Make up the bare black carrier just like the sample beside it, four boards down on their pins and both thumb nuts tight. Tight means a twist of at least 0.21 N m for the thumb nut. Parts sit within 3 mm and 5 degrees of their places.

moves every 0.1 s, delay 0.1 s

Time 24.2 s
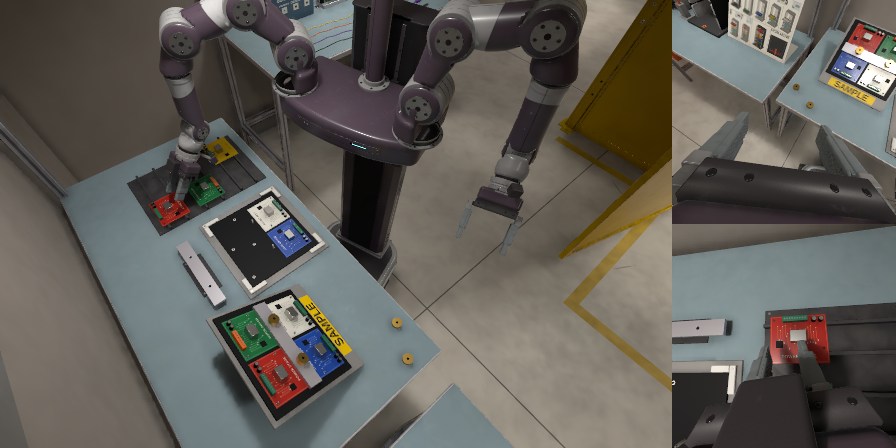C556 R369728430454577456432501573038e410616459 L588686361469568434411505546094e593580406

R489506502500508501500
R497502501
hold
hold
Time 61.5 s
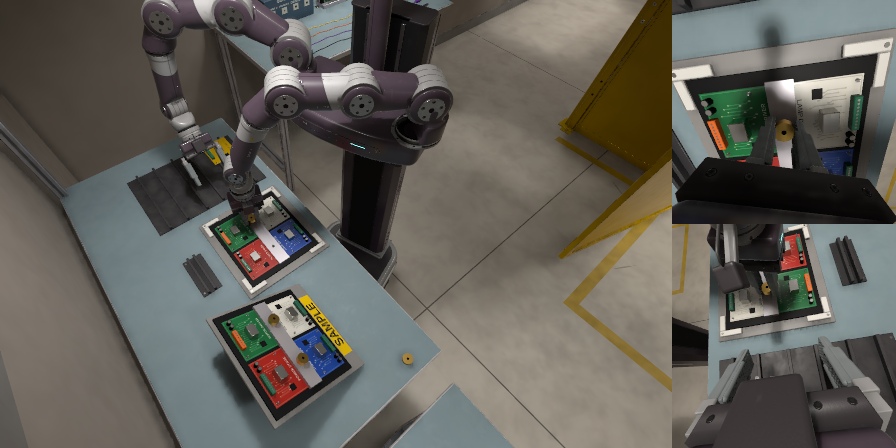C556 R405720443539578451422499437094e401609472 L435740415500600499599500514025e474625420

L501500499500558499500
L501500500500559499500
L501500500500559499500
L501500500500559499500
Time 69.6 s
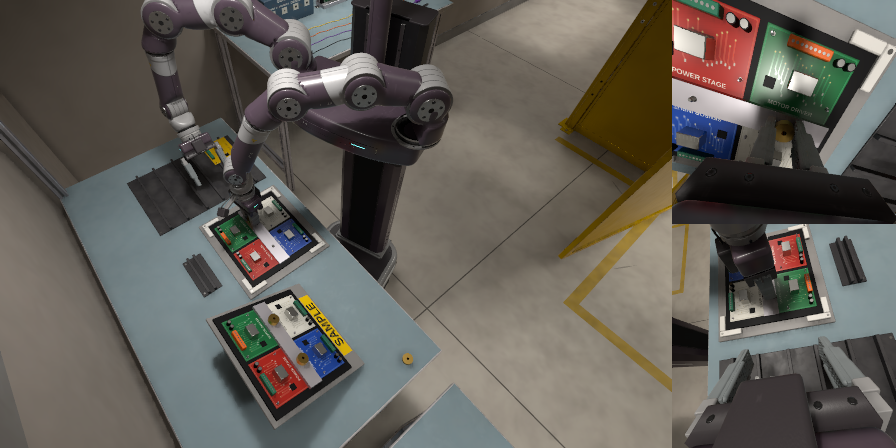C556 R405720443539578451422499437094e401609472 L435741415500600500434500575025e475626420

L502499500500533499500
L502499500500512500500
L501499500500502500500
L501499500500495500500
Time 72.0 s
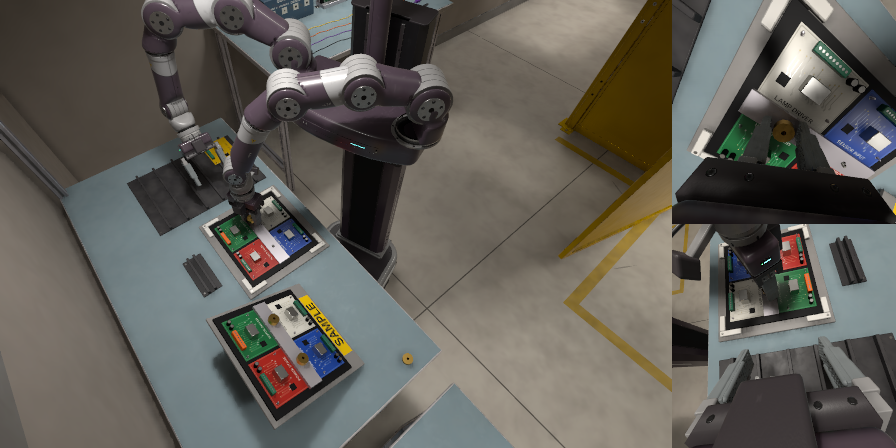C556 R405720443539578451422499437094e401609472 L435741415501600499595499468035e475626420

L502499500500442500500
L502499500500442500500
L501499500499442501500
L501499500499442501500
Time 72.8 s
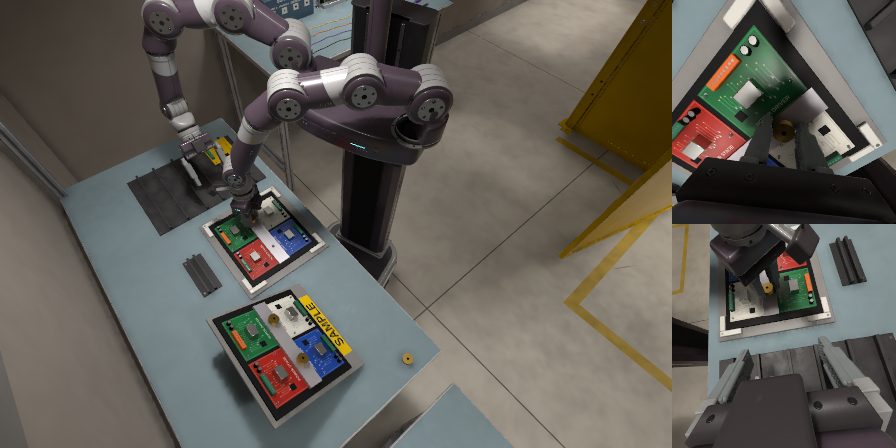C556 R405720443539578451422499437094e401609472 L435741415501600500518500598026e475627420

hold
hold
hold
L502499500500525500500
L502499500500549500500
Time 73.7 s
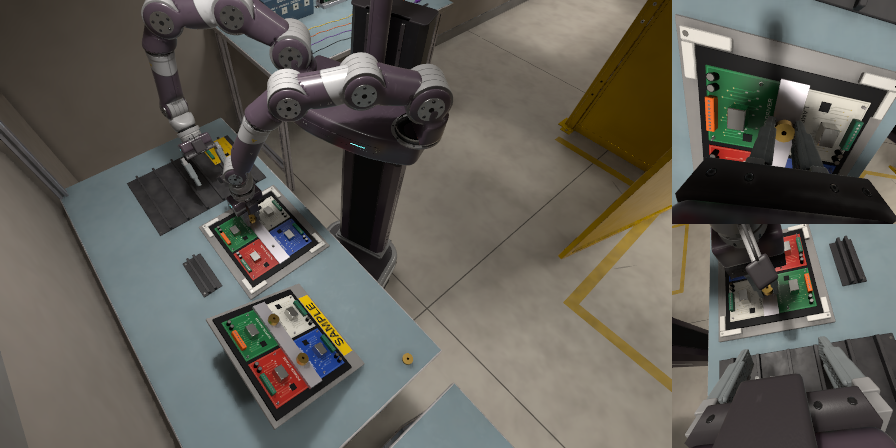C556 R405720443539578451423499437094e401609472 L435741415500600500582500558025e475627420

L502499500500559499500
L502499500500558499500
L502499500500558499500
L502499500500558499500
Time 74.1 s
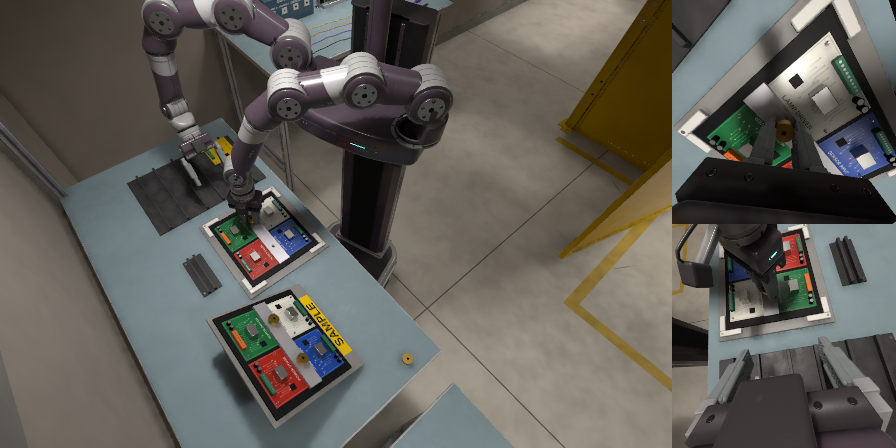C556 R405720443539578451422499437094e401609472 L435741415500600499596500472025e476626420

L502499500500559499500
L502499500500559499500
L502499500500559499500
L502499500500558499500
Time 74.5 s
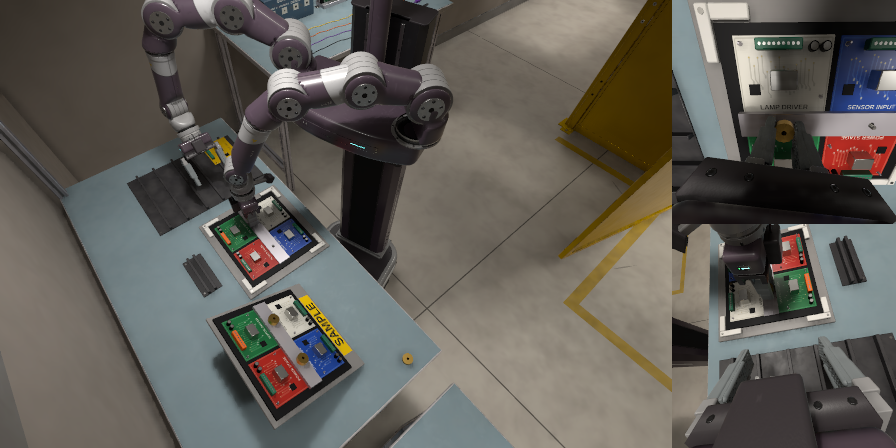C556 R405720443539578451422499437094e401609472 L435741415500600500538500407025e476626420

L502499500500558499500
L502499500500558499500
L502499500500558499500
L502499500500559499500
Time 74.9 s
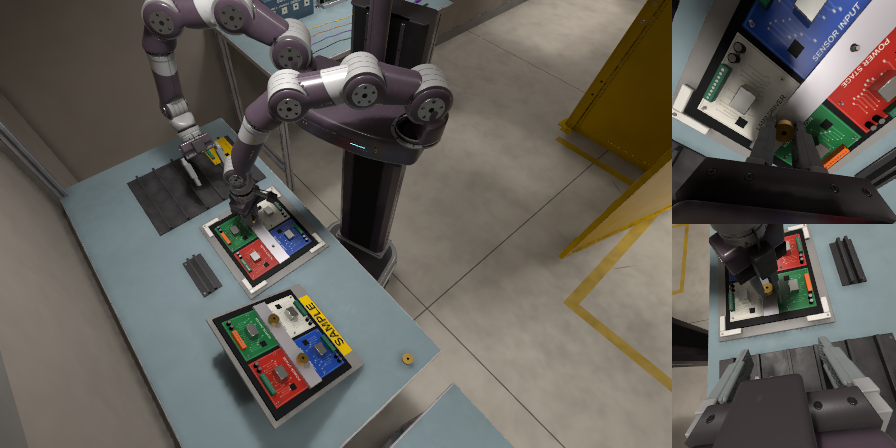C556 R405720443539578451422499437094e401609472 L435741415500600500451500413025e476627420

L502499500500559499500
L502499500500558500500
L502499500500558500500
Re501501501 L502499500500558499500e496499500
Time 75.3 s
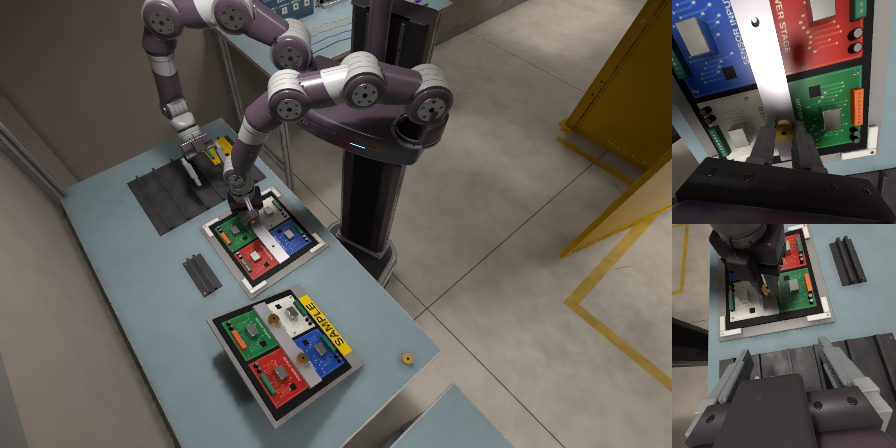C556 R405720443539578451422499437094e401609472 L435741415500600500401500484025e476627420

L502499500500559499500
L502499500500559500500
L502499500500559499500
L501499500500554499510
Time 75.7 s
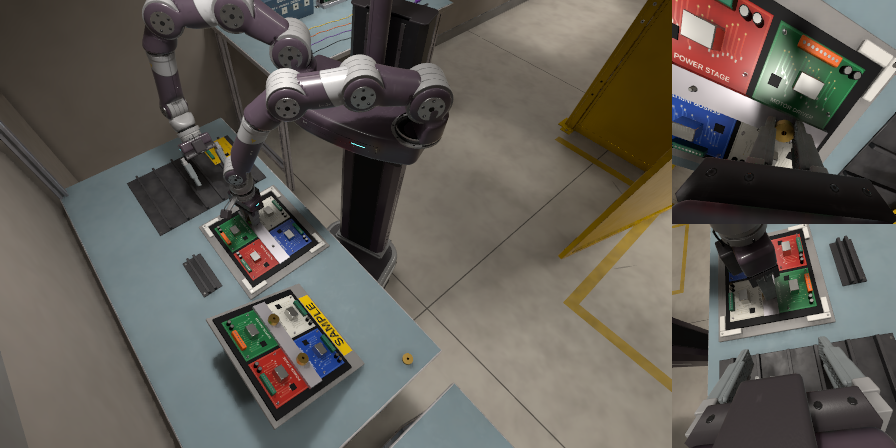C556 R405720443539578451423499437094e401609472 L435741415500600500426500567025e475626420

L501499500500533500500
L502499500500512500500
hold
L501499500500495500500
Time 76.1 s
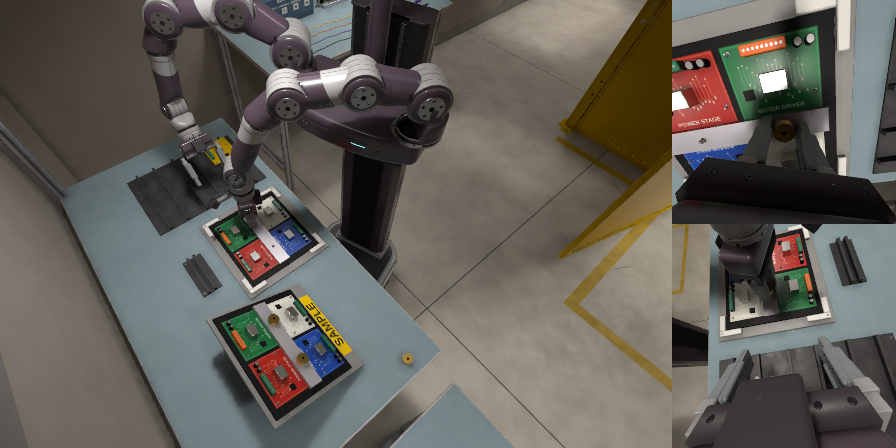C556 R405720443539578451423499437094e401609472 L435741415500600500470500595035e475626420

L501499500500475500500
L501499501500453500500
L501499501499443500500
L502499500499441500500
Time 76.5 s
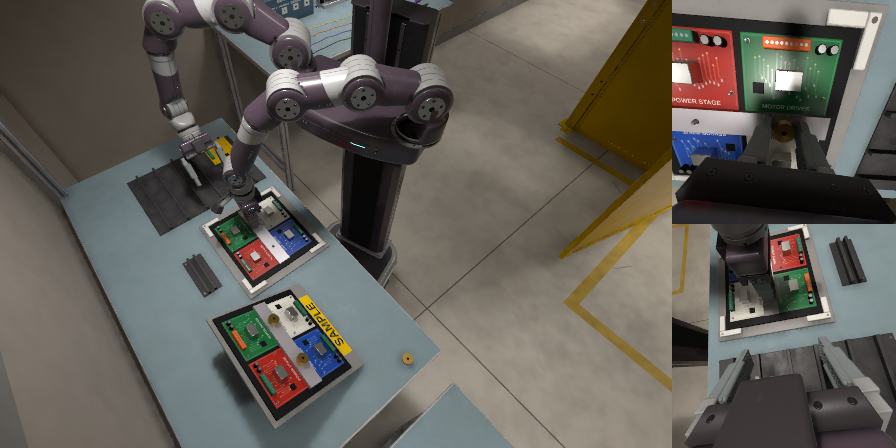C556 R405720443539578451423499437094e401609472 L435741415501600500429501570035e475627420

L502499500499441501500
L501499500500442501500
L501499501500441500500
L501499500500441500500
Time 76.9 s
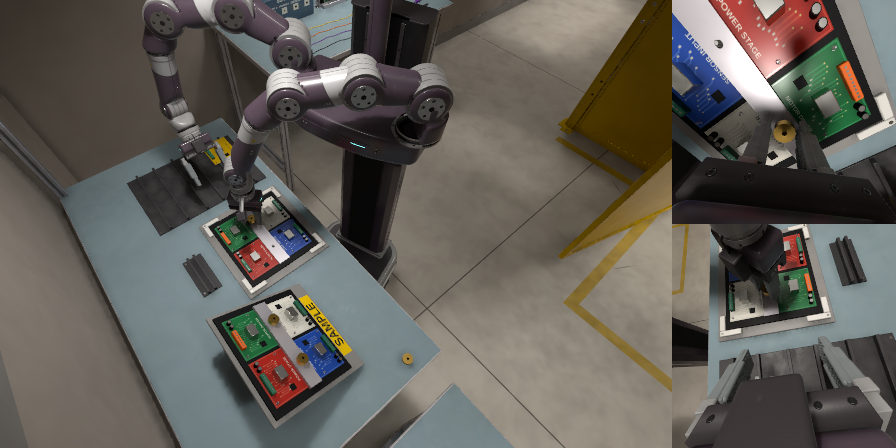C556 R405720443539578451423499437094e401609472 L435741415500600500400500499035e475626420

L501499500499442500500
L501499500499442500500
L502499501500442501500
L502499501500442501500
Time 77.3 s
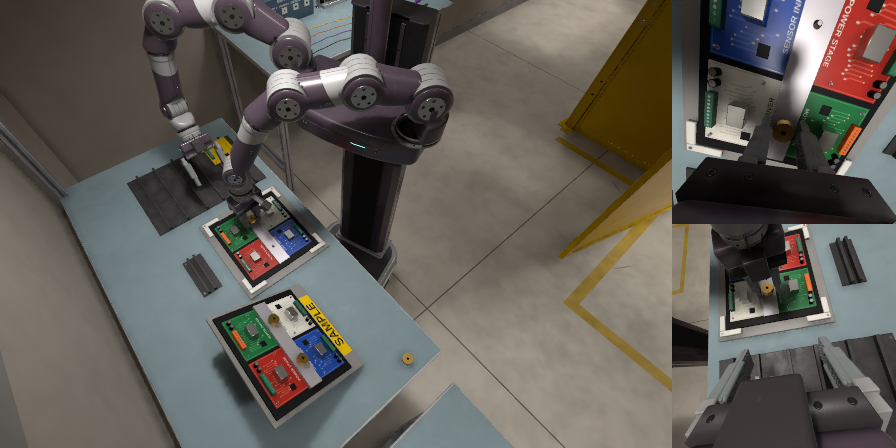C556 R405720443539578451423499437094e401609472 L435741415501600499448500415035e475627420

L501499500500441500500
L501499500500441500500
L501499500500442500500
L501499500499442500500
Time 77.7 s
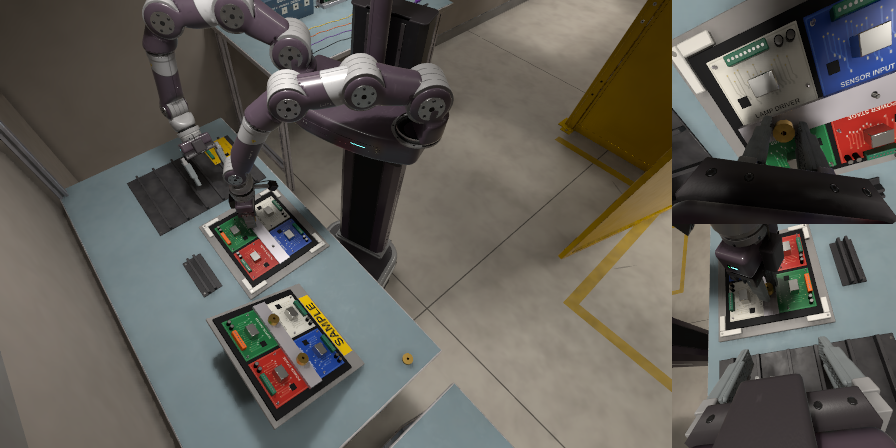C556 R405720443539578451422499437094e401609472 L435741415501600500524500403035e475627420

L502499501499441500500
L501499501500443501500
L501499500500443501500
L502499500499441501500
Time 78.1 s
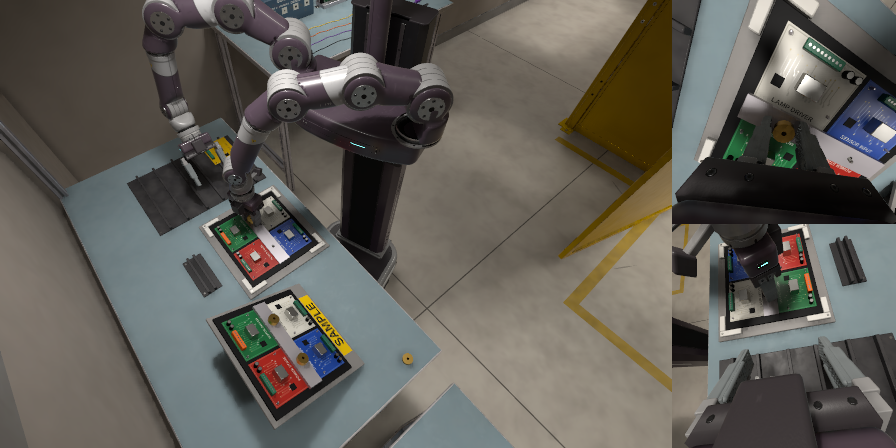C556 R405720443539578451423499437094e401609472 L435741415501600500590499457035e475627420

L502499500499442501500
L501499501500442500500
L501499501500442500500
L501499500499441501500
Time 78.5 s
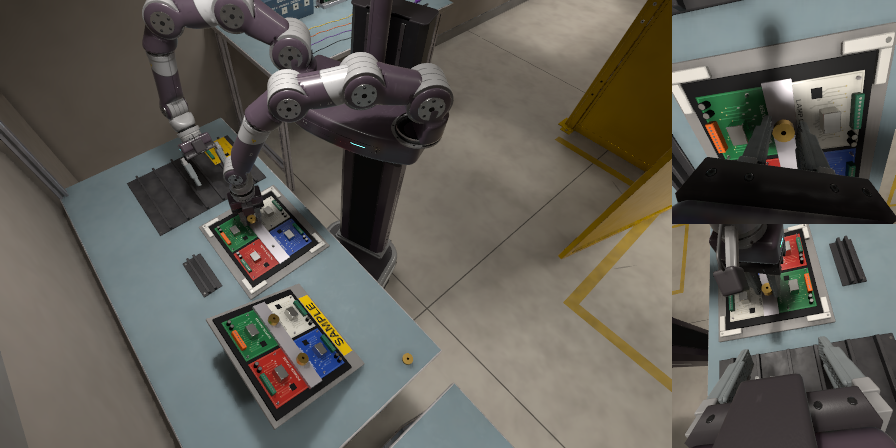C556 R405720443539578451423499437094e401609472 L435741415501600500584499554035e476627420

L501499500499441501500
L502499500500446501480
L502499500500467500500
hold
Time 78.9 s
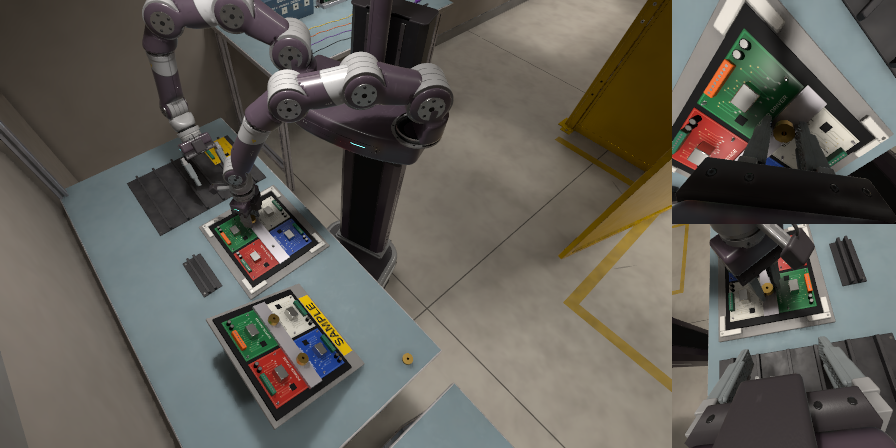C556 R405720443539578451422499437094e401609472 L435741415500600500518500598025e476627420

L501499500500499500500
hold
hold
L501499500500525500500
L501499500500550500500
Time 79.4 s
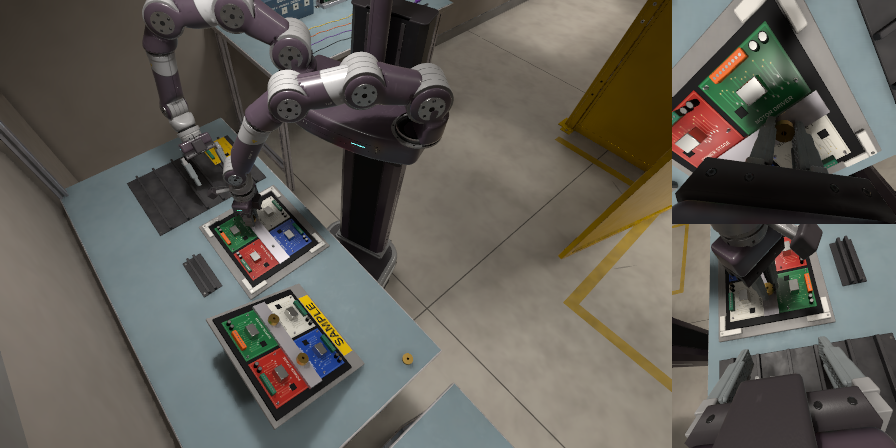C556 R405720443539578451422499437094e401609472 L435741415501600500514500599025e476627420

L501499500500557500500
L501499500500558500500
L501499500500559500500
L502499500501559499500
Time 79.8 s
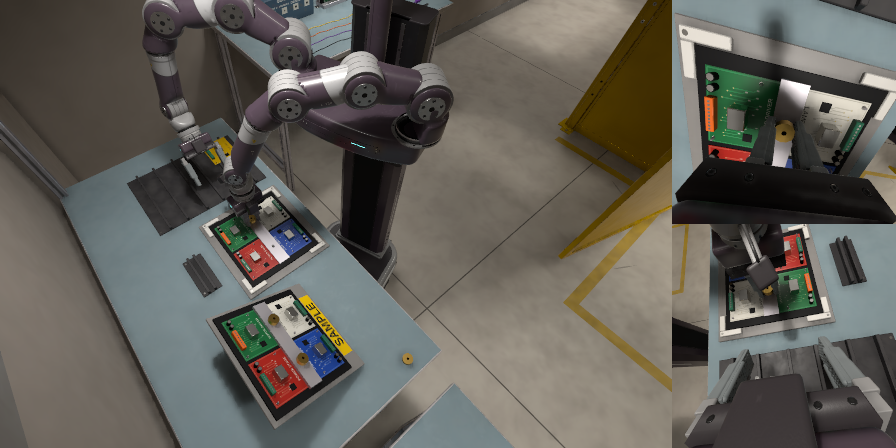C556 R405720443539578451423499437094e401609472 L435741415500600499582500558025e476627420

L502499500501558499500
L502499500500558499500
L502499500500558499500
L502499500500559499500
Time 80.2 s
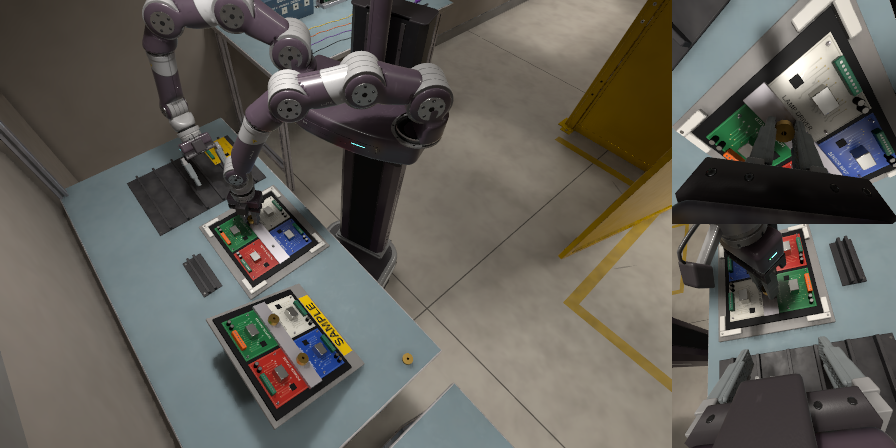C556 R405720443539578451422499437094e401609472 L435741415500600499596500472025e476627420

L502499500500559499500
L502499500500559499500
L502499500500558499500
L502499500500558499500
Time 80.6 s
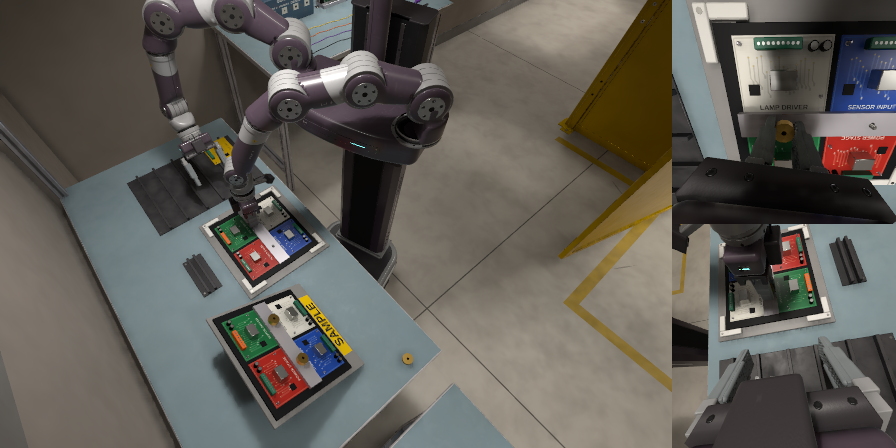C556 R405720443539578451422499437094e401609472 L435741415500600500527500404025e476627420

L502499500500558499500
L502499500500558499500
L502499500500558499500
L502499500500559500500
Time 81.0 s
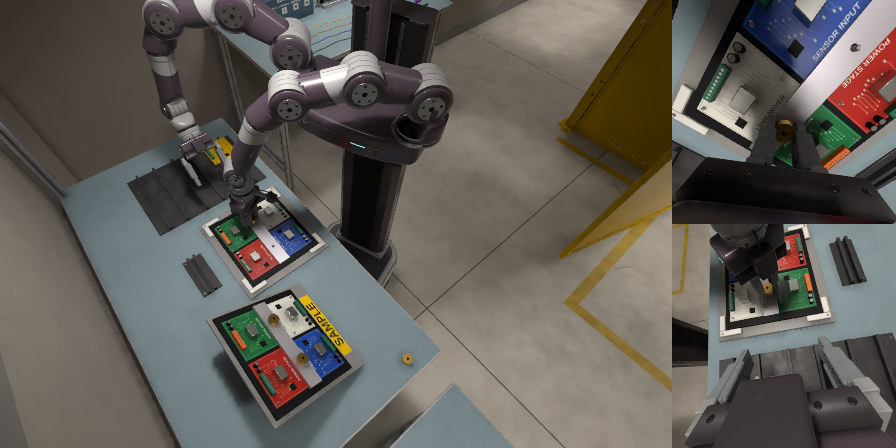C556 R405720443539578451422499437094e401609472 L435741415500600500451500413025e476627420

L502499500500559500500
L501499500500558500500
L501499500500558500500
L501499500500559499500
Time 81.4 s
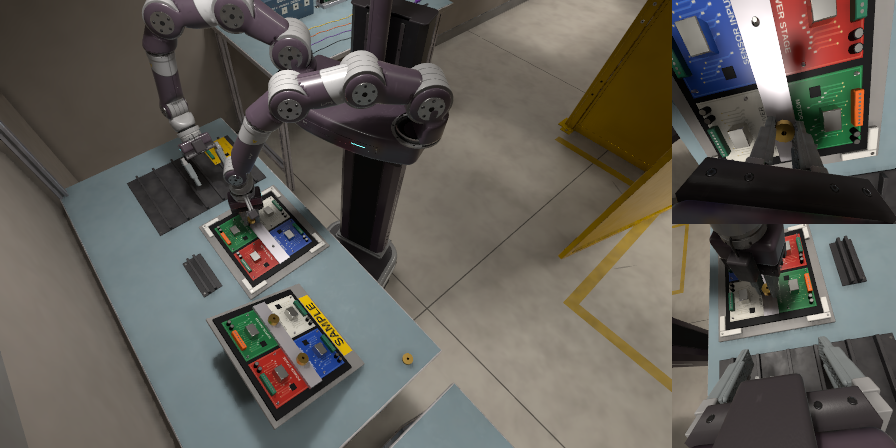C556 R405720443539578451423499437094e401609472 L435741415500600500400500494025e476627420

L501499500500559499500
L501499500500558499500
L501499500500558499500
L501499500500555499510
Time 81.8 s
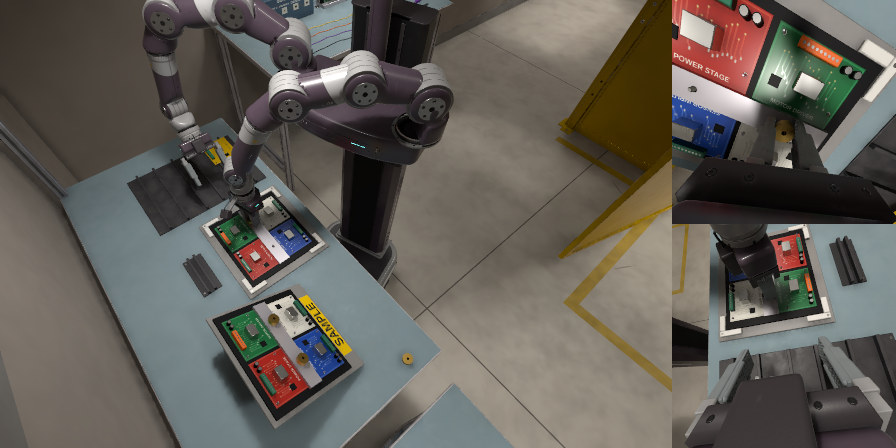C556 R405720443539578451423499437094e401609472 L435741415500600499434501575025e476627420

L501499500500533500500
L501499500500511500500
hold
L502499501500496500500
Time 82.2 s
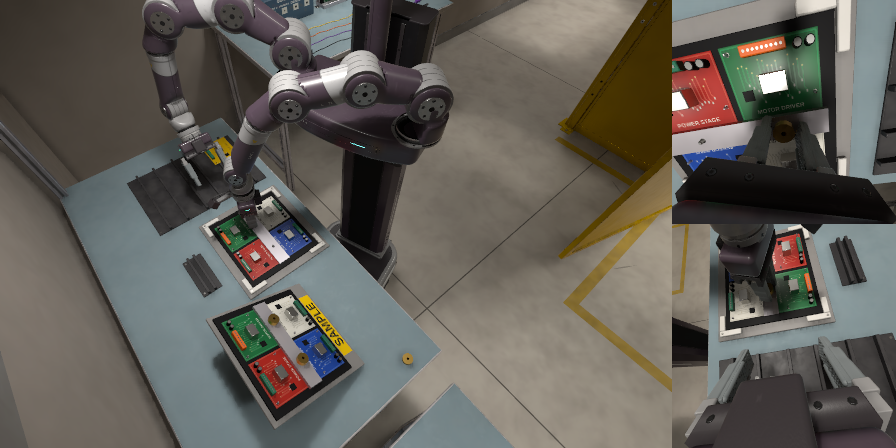C556 R405720443539578451423499437094e401609472 L435741415500600499469501595035e476627420

L502499501500476500500
L502499500500455500500
L501499500500446500500
L501499500499444500500
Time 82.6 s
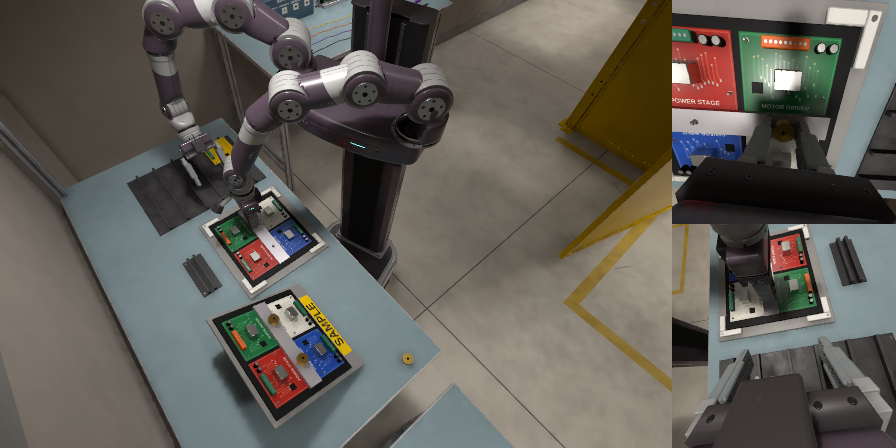C556 R405720443539578451422499437094e401609472 L435741415501600500438501578035e476628420

L501499500499443500500
L501499501499444501500
L501499501499444501500
L502499500500444500500
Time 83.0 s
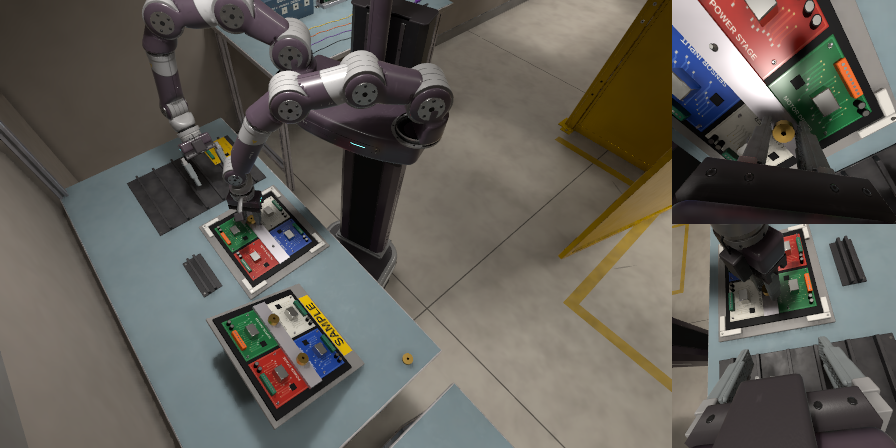C556 R405720443539578451423499437094e401609472 L435741415501600499400501504035e476628420

L502499500500444500500
L502499500500444501500
L501499500500445501500
L501499500500444500500
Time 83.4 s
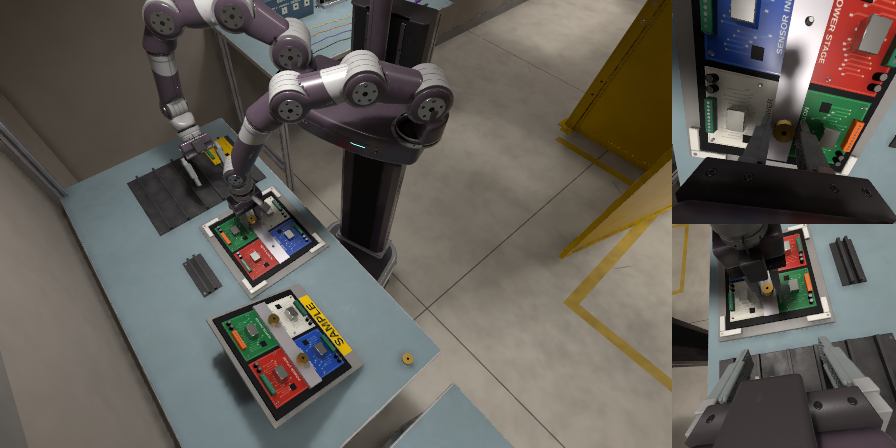C556 R405720443539578451423499437094e401609472 L435741415500600500432500427035e476627420

L501499501500444500500
L502499501499444500500
L502499500499444500500
L501499500500444501500
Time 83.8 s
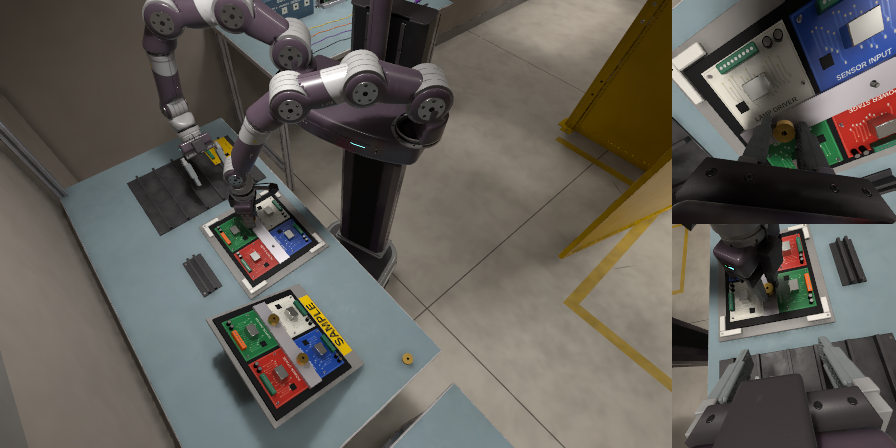C556 R405720443539578451423499437094e401609472 L435741415501600499511499401035e476628420

L501499500500445501500
L501499500500444500500
L501499501500444500500
L502499501500445501500
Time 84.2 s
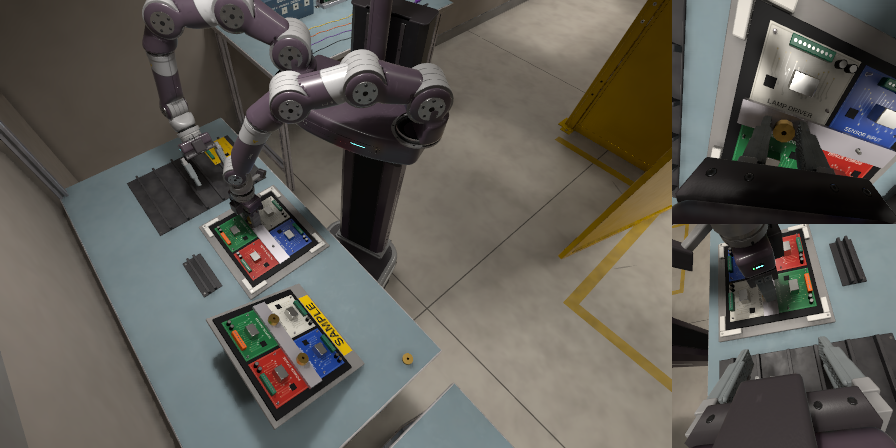C556 R405720443539578451423499437094e401609472 L435741415501600500583499444035e476628420

L502499500499444501500
L501499500499444500500
L501499501500445500500
L501499500500444501500
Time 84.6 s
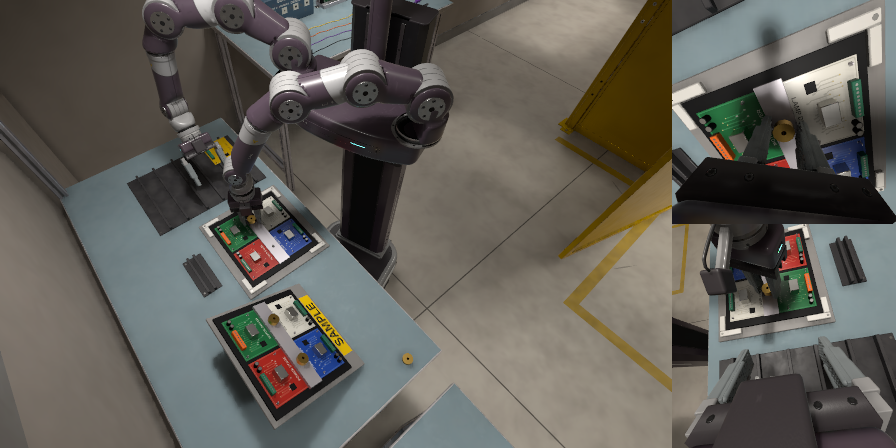C556 R405720443539578451422499437094e401609472 L435741415501600499597499526035e476628420

L501499500499444501500
L502499500499448501480
L502499501500469500500
L501499501500489500500
